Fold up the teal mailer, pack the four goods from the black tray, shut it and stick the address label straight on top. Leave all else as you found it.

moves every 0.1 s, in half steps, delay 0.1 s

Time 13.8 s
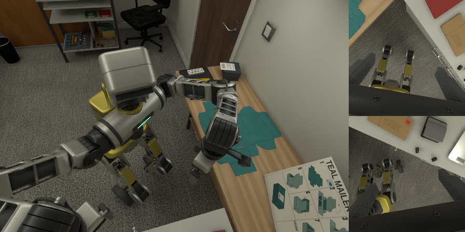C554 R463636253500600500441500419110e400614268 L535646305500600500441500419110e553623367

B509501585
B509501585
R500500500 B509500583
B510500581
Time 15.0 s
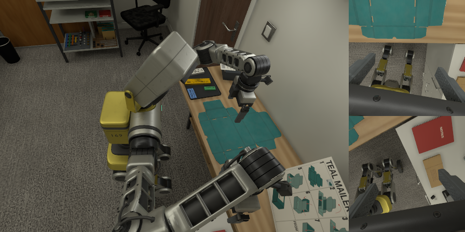C554 R547636280500600500507500400110e490614251 L569646366500600500507500400110e543623425

B505500545
B504500539
L500500497 B504500533
B503500526
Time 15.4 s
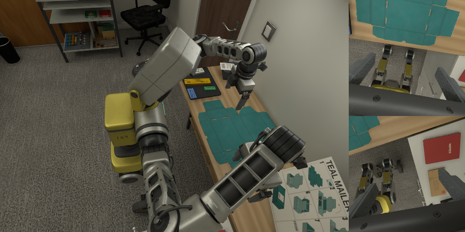C554 R561636292500600500521500402110e508614256 L571646381500600500521500402110e536623435

R499500499 B502500520
B501500514
R499500499 B501500507
hold
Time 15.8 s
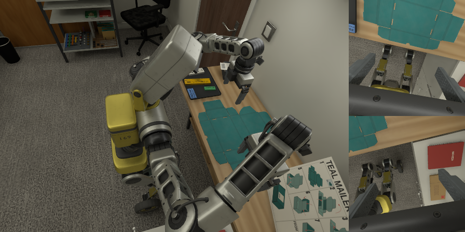C554 R566636298500600500527500404110e516614258 L571646387500600500527500404110e533623439

hold
hold
hold
hold
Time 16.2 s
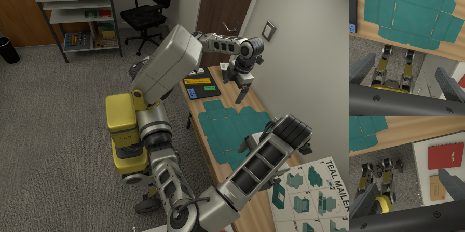C554 R566636299500600500527500404110e516615259 L571646387500600500527500404110e533623440

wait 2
R500502503506502500500
R500506506511506503500
R500510508517508503500e494510492
R500510514521510504500e491512489
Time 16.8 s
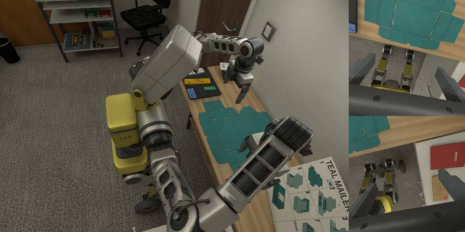C554 R566637299499600504525504403110e517616258 L571646387500600500527500404110e533623440

R500508517527514504500e493516487
R503510523533516507500e493522485
R503508525538520510500e493526482
R505504530544522512500e494530480
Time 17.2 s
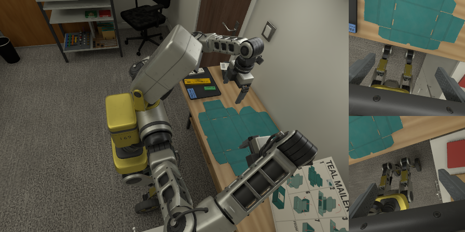C554 R567639303497597524515524404110e515619255 L571646387500600500527500404110e533623440

R506498534550524515500e496536479
R509492537554526519500e496540479
R513484538557528525500e498544479
R516474538561530532500e503548480
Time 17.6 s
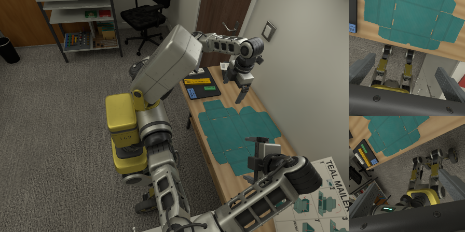C554 R568638311494578562490561422110e514629249 L571646387500600500527500404110e533623440

R522466535567530538500e504552482
R530456529570530543500e505556483
R538448524571528550500e511558486
R548444516573524560500e518558490
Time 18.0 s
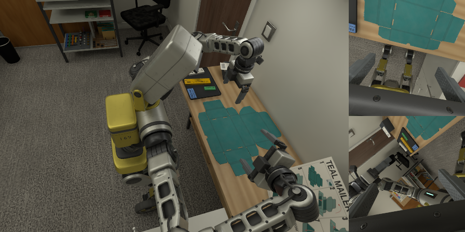C554 R573631318493543590459581459110e514638246 L571646387500600500527500404110e533623440

R558444507574520567500e523558494
R571448499576514574500e530560498
R582454494574508581500e537558502
R596468491572502590500
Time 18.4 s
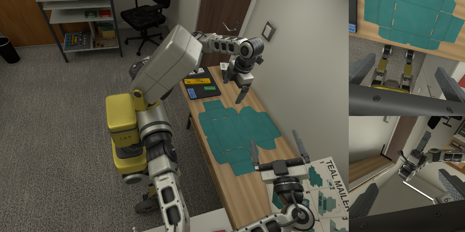C554 R585619320501487599419558509110e519650245 L571646387500600500527500404110e533623440

R607486493570496597500e543550514 Le499500501
R616510505567488600500e550544518
R619530521565482603500e554536525
R621554540559476608500e557530531
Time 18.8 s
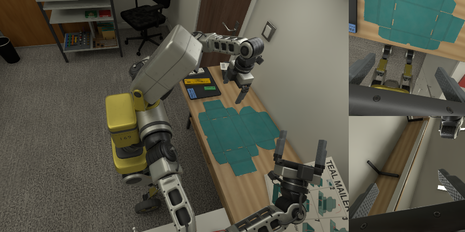C554 R607616319524447581403482517110e529662248 L571646387500600500527500404110e533623440

R614576564552470613500e560524536
R600596590546466613500e563516542
R579614614539466614500e560510545
R555630632529466616500e557502548
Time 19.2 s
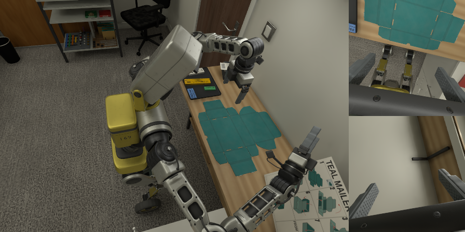C554 R632632332553450568450417478110e542667256 L571646387500600500527500404110e532623440

R531644643522466620500e560490553
R513652636513472622500e556482555 Le500504500
R500646609501484616500e550480552 Le500502497
R494628572491496603500e540482548
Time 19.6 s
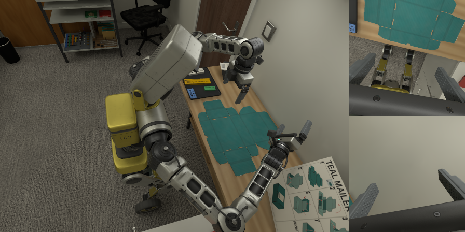C554 R640662362563492577538417460110e555666268 L571646388500600500527500404110e533623440

R492612540487506591500e533482544
R492596517484514582500e526482537
R490582502482520575500e523480534
R490570487481524568500e522488535
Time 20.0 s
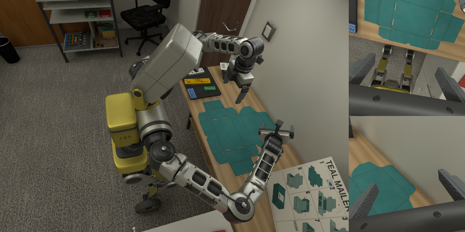C554 R638687373554541574583459463110e562662277 L571646387500600500527500404110e533623440

R490556476479530561500e519488532
R488548469479532555500e516488530
R487538465479534550500e514490528
R485530463479536547500e513492527
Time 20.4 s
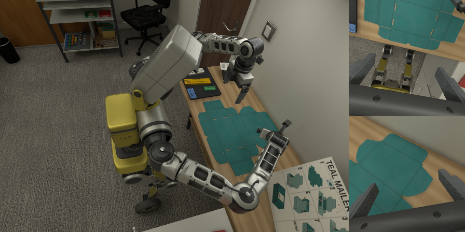C554 R636700368540573556585493448110e566659284 L571646387500600500527500404110e533623440

R484522462479536541500e512492525
R481516462478536537500e509494523
R478512462479534533500
R478508465479532530500
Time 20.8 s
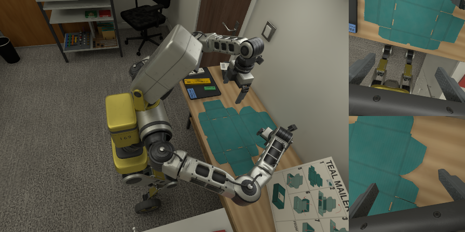C554 R632705360526590534567508426110e568658289 L571646387500600500527500404110e533623440

R478502468482530527500
R478498471482528524500e506500517
R480498472483526520500
R481498476483522517500
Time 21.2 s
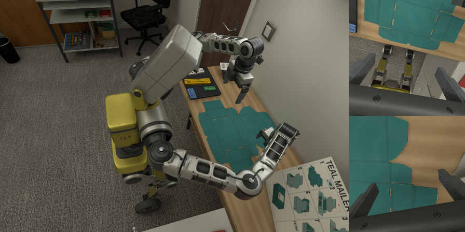C554 R627705353513598516547508412110e570656293 L571646387500600500527500404110e533623440

R483496480486520514500
R486494483489516511500
R489494486490512510500
R491496492493510507500
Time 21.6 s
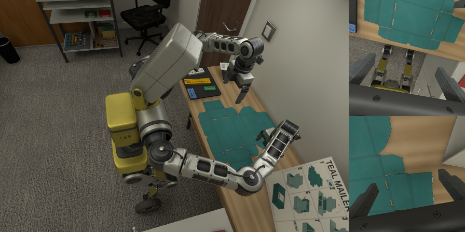C554 R624705348504600504532503405110e570655295 L571646387500600500527500404110e533622440

R494498494494508503500
R496498496
R499498499499500501500
hold
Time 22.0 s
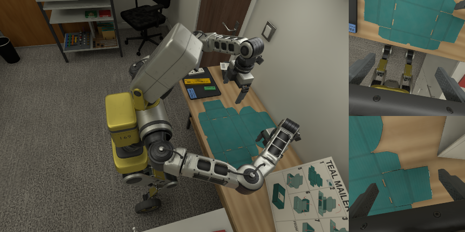C554 R622704347501600500526500404110e571654296 L571646387500600500527500404110e533622440

hold
hold
R506534506500500500460 L509520514500500500491e495498517
R511564511501500499460 L519542532500500500477e489498534
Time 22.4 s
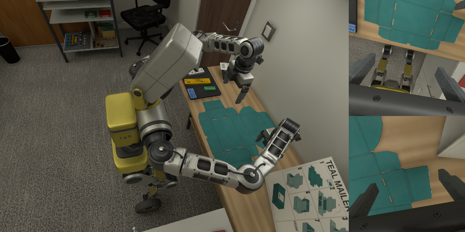C554 R622704347500600500526500404110e571654297 L571646387500600500527500404110e533622440

R510552510500500500460 L527562549e486502545
R503516503500500500460 L532574556500500500486e491518550
R500498500501500499460 L533580560e498534548
R501500499500500500460 L535582562500500500485
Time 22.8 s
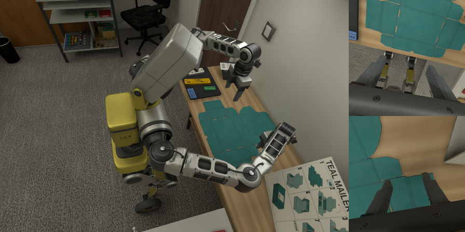C554 R624713349500600500527500404041e571658299 L576658397500600500527500404073e531624449

L536580560
L536580560500500500486
L536580560
L535580562500500500485
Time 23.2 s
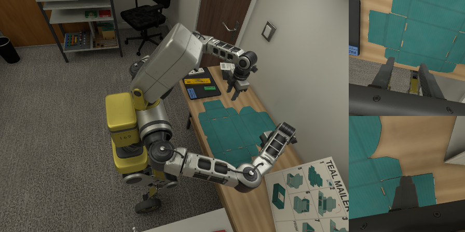C554 R624713348500600500527500404000e571658299 L583676410500600500527500404044e531634458

L533580560
L535580559501502499486e500538517
L535580562e497532514
L535576559499500499493
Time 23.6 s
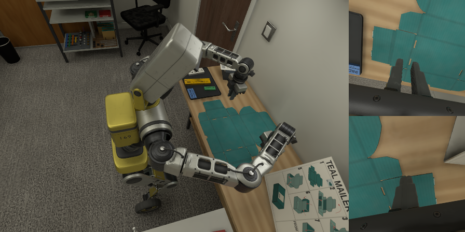C554 R624713348500600500527500404000e571658299 L592695425500600500526500404015e531645463

L530568552
L526558545500500500494
L519544535
L514532522501500499500
